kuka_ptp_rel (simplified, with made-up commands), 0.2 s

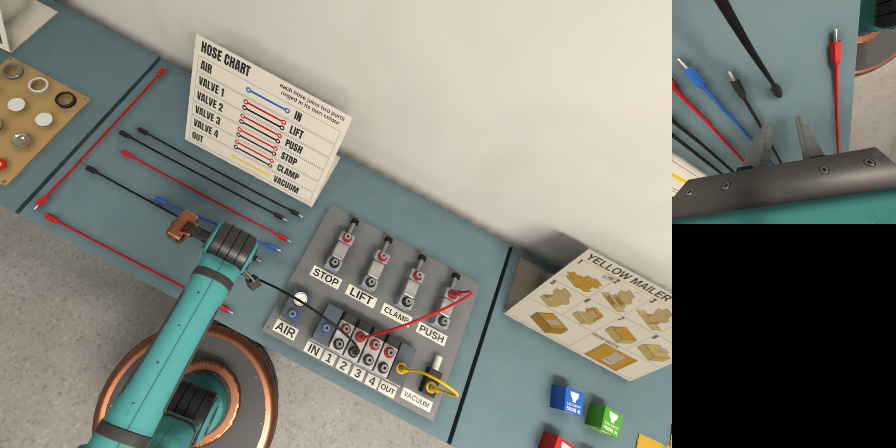R joints -22 -19 122 13 77 -83, 406 195 72, -8 21 -97, -97 -23 3, 33. Base. Camera 369 -26 961, 33 9 -94, 68 -72 17

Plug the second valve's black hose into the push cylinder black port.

PTP_REL {A1 2.71, A2 0.11, A3 1.67, A4 0.93, A5 -0.89, A6 -3.70}
